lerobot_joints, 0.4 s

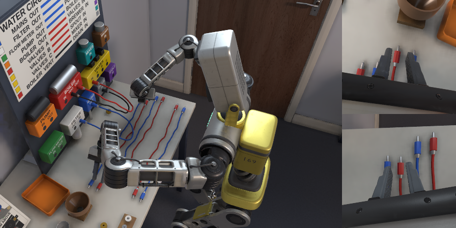R joints 97 30 -110 96 -105 99 -37, 479 -220 51, 12 -51 -85, -97 -22 0, 27. L joints 99 28 -116 91 -101 103 -29, 472 262 52, -1 64 -77, 100 1 0, 27. Torso joints 349. Base. Camera -33 853 1265, 22 -63 -75, -94 -35 2
{"right_j1.pos": 97.3, "right_j2.pos": 29.7, "right_j3.pos": -109.8, "right_j4.pos": 95.9, "right_j5.pos": -104.5, "right_j6.pos": 98.7, "right_j7.pos": -37.0, "right_grip.pos": 24, "left_j1.pos": 99.1, "left_j2.pos": 28.5, "left_j3.pos": -116.2, "left_j4.pos": 90.9, "left_j5.pos": -101.2, "left_j6.pos": 103.3, "left_j7.pos": -28.9, "left_grip.pos": 24, "t1.pos": 348.5, "forward.pos": 0.0, "left.pos": 0.0, "turn_left.pos": 0.0}

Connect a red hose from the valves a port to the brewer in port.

{"right_j1.pos": 94.1, "right_j2.pos": 28.9, "right_j3.pos": -111.4, "right_j4.pos": 94.4, "right_j5.pos": -107.1, "right_j6.pos": 96.0, "right_j7.pos": -36.1, "right_grip.pos": 24, "left_j1.pos": 95.6, "left_j2.pos": 27.4, "left_j3.pos": -117.3, "left_j4.pos": 88.8, "left_j5.pos": -103.0, "left_j6.pos": 100.8, "left_j7.pos": -27.6, "left_grip.pos": 24, "t1.pos": 348.6, "forward.pos": 0.2, "left.pos": 0.0, "turn_left.pos": 0.0}
